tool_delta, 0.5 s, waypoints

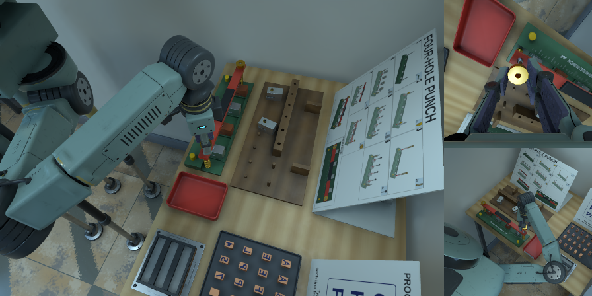R -77 549 355, 0 100 1, -20 0 98, 28. Base. Camera 687, -6 85 52, 100 7 0

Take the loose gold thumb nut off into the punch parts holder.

R410448496500500610482 B500500500
